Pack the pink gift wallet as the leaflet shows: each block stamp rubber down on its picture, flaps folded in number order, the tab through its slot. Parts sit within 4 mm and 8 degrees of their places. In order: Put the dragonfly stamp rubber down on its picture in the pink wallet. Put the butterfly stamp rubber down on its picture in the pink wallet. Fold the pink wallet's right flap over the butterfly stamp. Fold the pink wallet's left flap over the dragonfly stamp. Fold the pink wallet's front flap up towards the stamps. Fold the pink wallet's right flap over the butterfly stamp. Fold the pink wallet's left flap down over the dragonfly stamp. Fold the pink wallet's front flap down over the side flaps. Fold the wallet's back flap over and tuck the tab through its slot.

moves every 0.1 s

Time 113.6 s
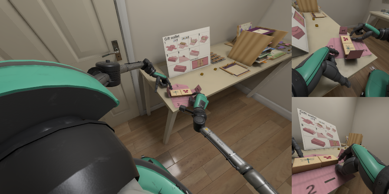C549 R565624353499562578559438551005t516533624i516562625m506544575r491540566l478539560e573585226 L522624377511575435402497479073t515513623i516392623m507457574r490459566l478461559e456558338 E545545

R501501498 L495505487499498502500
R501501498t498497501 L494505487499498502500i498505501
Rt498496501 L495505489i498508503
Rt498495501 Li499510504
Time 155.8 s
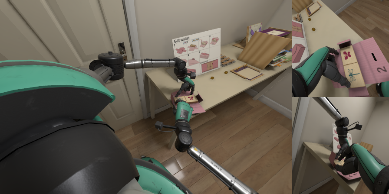C549 R532614330498569572541435564006t515532625i516562625m506544575r491540566l478539560e578587215 L554620358483595473407475471072t515513623i515394623m507457575r490460566l479461560e461551341 E545545

R510500491 L509502489i501503501 B500513500
R508499493 L508502491i501505502 B500511500
R507500494e507496495 L507502492i502508503 B500509500
R505500495 L505502493i501510503 B500507500
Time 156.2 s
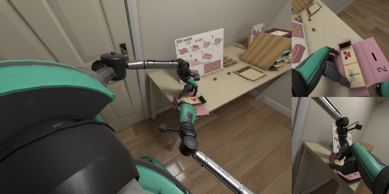C549 R536614326498569572541435564006t515532625i516562625m506544575r491540566l478539560e581586211 L557620354483595473407476472072t515513623i515395623m507457575r490460566l479461560e464551340 E545545

R504500496 L503502494i501511503 B500505500
R502500498 Li501510503
L500502498i501510502
hold
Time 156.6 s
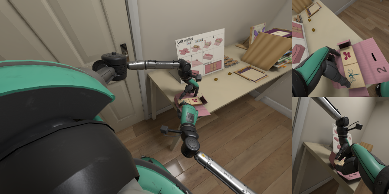C549 R536614325498569572541435564006t515532625i516562625m506544575r491540566l478539560e582586210 L559620353483595473407476472068t515513623i516402626m507457575r490460566l479461560e464551340 E545545

Li500506501
hold
hold
L500500500500500500500
Li499503501
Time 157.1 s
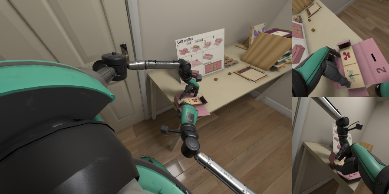C549 R536614325498569572541435564006t515532625i516562625m506544575r491540566l478539560e582586210 L559620353483595473407476472066t515513623i516406626m507457575r490460566l479461560e464551340 E545545

hold
Li499500500
Li499499499
Li499498499
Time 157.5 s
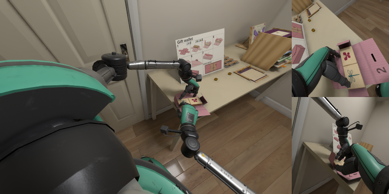C549 R536614325498569572542435564006t515532625i516562625m506544575r491540566l478539560e582586210 L559620353483595473407476472065t515513623i516407627m507457575r490460566l479461560e464551340 E545545

Li499497499
Li500496499
hold
hold
hold
L500500500i500499500
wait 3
Li500500501
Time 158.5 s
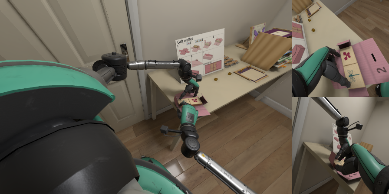C549 R536614325498569572542435564006t515532625i516562625m506544575r491540566l478539560e582586210 L559620353483595473407476472067t515513623i515404626m507457575r490460566l479461560e464551340 E545545

hold
hold
Li500500499
Li500498499
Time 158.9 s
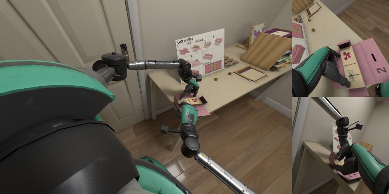C549 R536614325498569572542435564006t515532625i516562625m506544575r491540566l478539560e582586210 L559620353483595473407476472067t515513623i515404627m507457575r490460566l479461560e464551340 E545545

Li500495498
Li500492497
Li500489496
Li500488496
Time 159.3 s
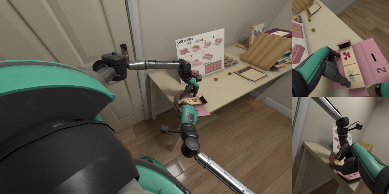C549 R536614325498570572542435564006t515532625i516562625m506544575r491540566l478539560e582586210 L559620353483595473407476472067t515513623i515404627m507457575r490460566l479461560e464551340 E545545

Li500488496
Li500490496
Li500491496
Li500496498
R499500500 Li500499500
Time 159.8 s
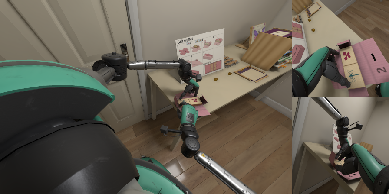C549 R536614325498570572542435564006t515532625i516562625m506544575r491540566l478539560e582586210 L559620353483595473407476472072t515512623i515394623m507457575r490460566l479461560e464551340 E545545

R494500500500502500500 L500500501500502500500
R488500500500504500500 L500500502500504500500i499500500
R483501500500506500500 L499500503500507500500i500501500
R482501501500507500500 L499500504500509500500
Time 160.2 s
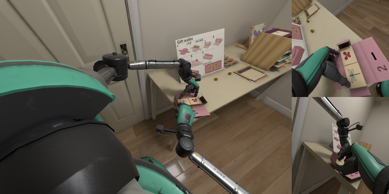C549 R533614326501569572545435562006t515532625i516562625m506544575r491540566l478539560e578588212 L558620353482595474406476477072t515513623i515394624m507457575r490460566l479461560e465552340 E545545

R486501503500508500500 L499501506500511501500
R492501507500508500500 L500501506499512501500
R496501512500508500500 L500501506499512501500
R497501518500509500500 L500502505500510501500
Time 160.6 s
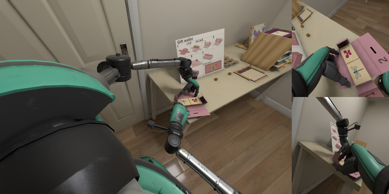C549 R529615328508569571550435557006t515532625i516562625m506544575r491540566l478539560e570592217 L558620356478595476404475490072t515513623i515395624m507457575r490460566l479461560e469553339 E545545

R497501521500509500500e478500522 L500502504500508501500i500499500
R497501521500508500500 L499502502500505501500
R498500518500506500500 L500502501500503501500
R498501512499504500500 Li500498499
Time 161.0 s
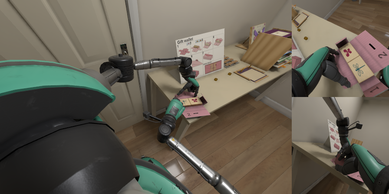C549 R528615336517569570557435551006t515532625i516562625m506544575r491540566l478539560e562592225 L558620357476595479403475500071t515513623i516395624m507457575r490460566l479461560e471553338 E545545

R499500506
hold
Li499499499
Li499500500
Li499501500
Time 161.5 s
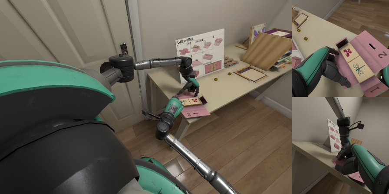C549 R528615338518570569558435550006t515532625i516562625m506544575r491540566l478539560e560591227 L558620357476595479403475501071t515513623i515396624m507457575r490460566l479461560e471553338 E545545

Li500503501
Li500504501
Li500505501
Li500506502
Li500507502
Li500508502
Li500508502
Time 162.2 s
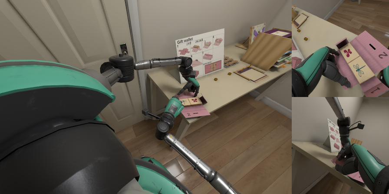C549 R528615338518570569558435550006t515532625i516562625m506544575r491540566l478539560e560591227 L559620357476595479403476501069t515513623i515400625m507457575r490460566l479461560e471553338 E545545

Li500507502
Li500507502
hold
hold
hold
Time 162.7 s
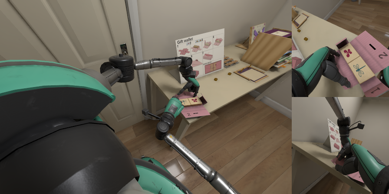C549 R528615338518570569558435550006t515532625i516562625m506544575r491540566l478539560e560591227 L559620357476595479403476501068t515513623i515403626m507457575r490460566l479461560e471553338 E545545

Li500504500
Li500503500
Li500502500
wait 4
Li500503501
hold
hold
hold
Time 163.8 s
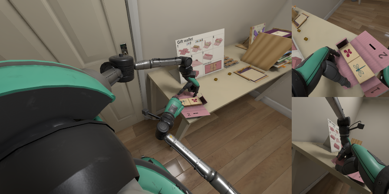C549 R528615338518570569558435550006t515532625i516562625m506544575r491540566l478539560e560591227 L559620357476595479403476501067t515513623i515403626m507457575r490460566l479461560e471553338 E545545

hold
Li500502500
Li500501500
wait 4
Li501501500
R502500500
R506499501 L498503500
R511498502 L498504500
R515498502
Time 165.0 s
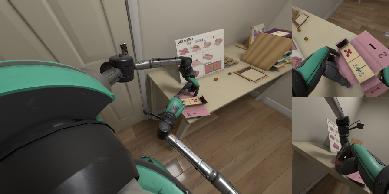C549 R530615338518570569557435550006t515532625i516562625m506544575r491540566l478539560e561591226 L559620357476595479403476501068t515513623i516402625m507457575r490460566l479461560e471553338 E545545

R517498501501500500500 L499504499i500502501
R517496502501501500500 Li499503501
R517496502501501501500
R515497502501502502500
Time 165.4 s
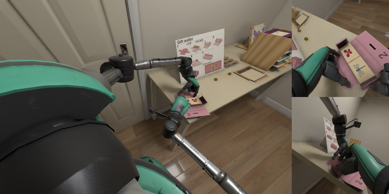C549 R536614339519569570558435549006t515532625i516562625m506544575r491540566l478539560e565590225 L559620357476595479403476501067t515513623i516403626m507457575r490460566l479461560e471553338 E545545

R516499501503503503500
R515500500505505505500e503500498
R515502499506507507500 Li500501500
R514503499507509508500
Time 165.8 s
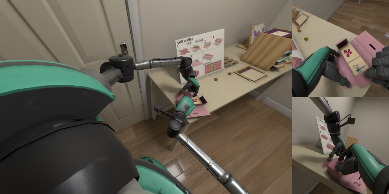C549 R543613339519566573565436541006t515532625i516562625m506544575r491540566l478539560e566591224 L559620357476595479403476501067t515513623i515404626m507457575r490460566l479461560e471553338 E545545

R512505499508510509500 Li500500499
R510505500508510509500 Li500500499
R507505500507508508500 Li500501500
R506504499506507506500 Li500501501
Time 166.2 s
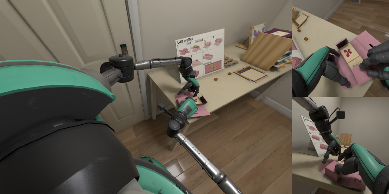C549 R547615339520561576576441527006t516532625i516562625m506544575r491540566l478539560e562593223 L559620357476595479403476501068t515513623i516403625m507457575r490460566l479461560e471553338 E545545

R504503499505505505500t499500500 Li500502501
Li500503501
Rt499499499
hold
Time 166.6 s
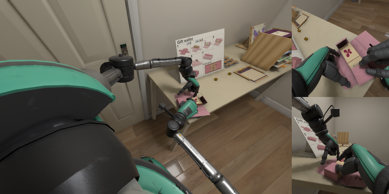C549 R548616338521558579581444519006t515532625i516562625m506544575r491540566l478539560e560593223 L559620357476595479403476501067t515513623i516403626m507457575r490460566l479461560e471553338 E545545

hold
hold
Rt500500501
hold
R499500500
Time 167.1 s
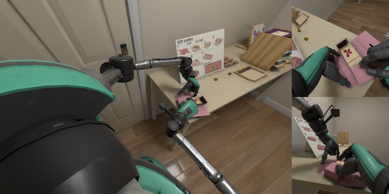C549 R548616338521558579580444519006t515532624i516562625m506544575r491540566l478539560e560593223 L559620357476595479403476501067t515513623i516404626m507457575r490460566l479461560e471553338 E545545

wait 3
Li500502500
Rt500499500
hold
hold
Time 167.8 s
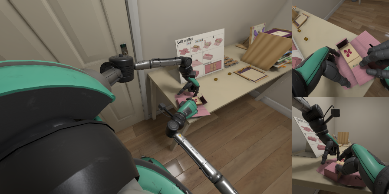C549 R548616338521558579580444520006t515532624i516562625m506544575r491540566l478539560e560593223 L559620357476595479403476501067t515513623i516404626m507457575r490460566l479461560e471553338 E545545

hold
Li500503501
Rt500498500
hold
Li500503501
Rt499499500
hold
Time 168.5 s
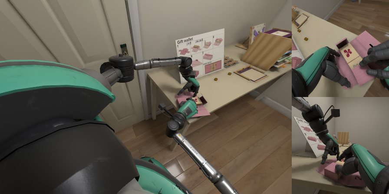C549 R548616338521558579580444520007t515531624i516562625m506544575r491540566l478539560e560593223 L559620357476595479403476501067t515513623i515404626m507457575r490460566l479461560e471553338 E545545

hold
Li500502500
Li499501500
Li499500500
hold
Rt500500501
Li500499499
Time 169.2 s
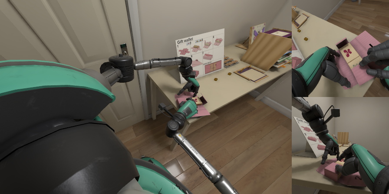C549 R548616338521558579580444519007t515531624i516562625m506544575r491540566l478539560e560594223 L559620357476595479403476501067t515513623i515404626m507457575r490460566l479461560e471553339 E545545

R501501501 Li500498499
R501502501
R501503501 Li500498499
R500504500 Li500498500
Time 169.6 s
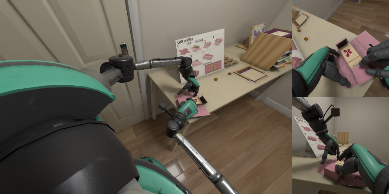C549 R548616338521558579580444519006t515531625i516562625m506544575r491540566l478539560e560593223 L559620357476595479403476501068t515513623i515403626m507457575r490460566l479461560e471553338 E545545

R501505500 Li500499500
R501505500t500500499
R502504501
R503503501
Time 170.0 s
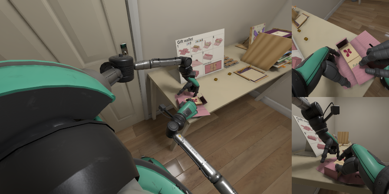C549 R548618338521558579580444520004t516533624i516562625m506544575r491540566l478539560e560594223 L559620357476595479403476501068t515513623i515402626m507457575r490460566l479461560e471553339 E545545

R504501501t498497500
R505501501t497496501
R505501501
Rt497496501 Li500500499
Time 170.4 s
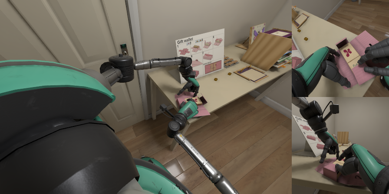C549 R550618339521558579580444520005t517533624i516562625m506544575r491540566l478539560e560594223 L559620357476595479403476501068t515513623i515403626m507457575r490460566l479461560e471553339 E545545

Rt496496501 Li500500499
Li500501500
Li500501501
Li500502501
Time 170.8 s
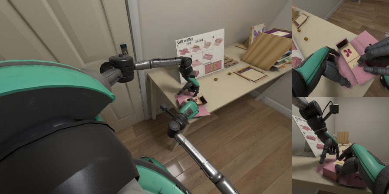C549 R550618339521558579580444520005t516532624i516562625m506544575r491540566l478539560e561594223 L559620357476595479403476501068t515513623i515403625m507457575r490460566l479461560e471553339 E545545

Rt496496500 Li500503501
Rt495496500 Li500503501
Li500504501
hold
R501502500
Rt495495501
hold
Li500502500
hold
Rt495495501
Rt494495501
Li500503501
hold
Li500504501
hold
hold
Rt494494500
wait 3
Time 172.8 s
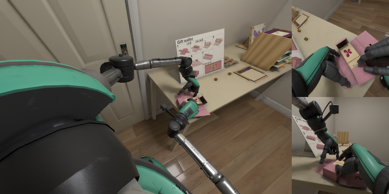C549 R550617339521558579581444519006t515532624i516562625m506544575r491540566l478539560e560594223 L559620357476595479403476501067t515513623i515404626m507457575r490460566l479461560e471553338 E545545

Li500503501
hold
hold
Li500502500
Li500501500
hold
Li501500500
hold
Rt494494501
hold
Li499500500
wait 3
Rt494493500
Li500499500
hold
hold
